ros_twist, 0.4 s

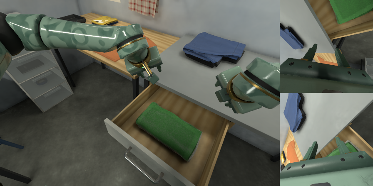R 576 -114 933, 65 -3 -76, -61 -62 -49, 60. L 603 148 930, 58 -11 -80, -40 83 -40, 60. Base. Head 22 46. Camera 199 30 1244, 64 26 -72, 38 -93 0

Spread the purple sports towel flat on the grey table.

right_twist: {linear: {x: 0.068, y: -0.033, z: 0.034}, angular: {x: -0.26, y: -0.31, z: 0.55}}
right_gripper: {position: 0.060}
left_twist: {linear: {x: 0.056, y: 0.016, z: 0.034}, angular: {x: 0.14, y: -0.33, z: -0.44}}
left_gripper: {position: 0.060}
cmd_vel: {linear: {x: 0.000, y: 0.000}, angular: {z: 0.000}}
head: {pan: 0.00, tilt: 0.00}
